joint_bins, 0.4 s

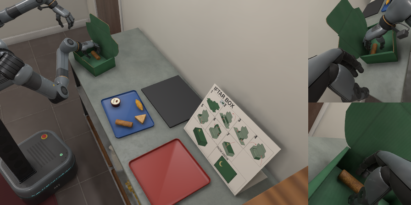R joints 26 15 -45 94 -20 -70 62, 634 -26 44, 34 -3 -94, 94 -6 34, 49, tips 16 11 124, 26 74 125, 6 78 124, -15 74 121. L joints 40 56 -23 106 82 -77 -16, 598 188 178, 0 -1 -100, -53 85 -1, 36, tips 17 -21 123, 26 -73 125, 6 -73 124, -15 -73 121. Torso joints 634. Base. Camera -158 -1345 1128, 50 47 -73, 69 -73 0

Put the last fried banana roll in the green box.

125 138 142 184 148 87 98 115 128 134 127 128 130 128 128 129 128 128 130 128 129 127 127 126 128 128 127 94 128 128 128 128 128 128 128 128 128 128 128 128 128 128 128 128
